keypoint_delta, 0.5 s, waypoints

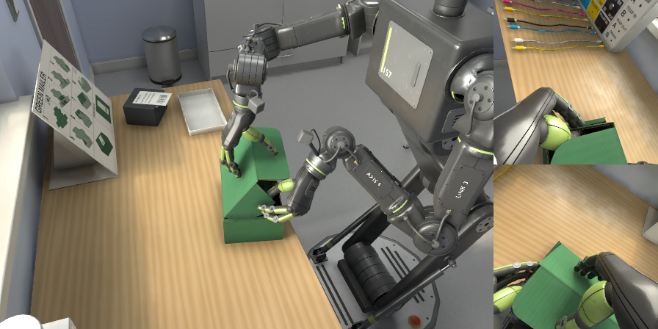R 10 650 744, 49 87 -4, -86 48 -19, 85, tips 15 -4 125, 21 97 126, 4 97 126, -12 97 122, -28 97 106. L 32 716 663, -80 55 23, -3 -41 91, 4, tips 16 -35 125, 21 -51 125, 5 -57 125, -12 -52 121, -28 -51 109. Base. Camera 1641, -1 66 75, 100 1 0

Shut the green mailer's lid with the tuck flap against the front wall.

R495499514505491477515497499t499500500i500500500m500500500r500500500l499501500 L502500501500495513500505491t500504500i500489500m499495500r500489500l500487501 B500501500
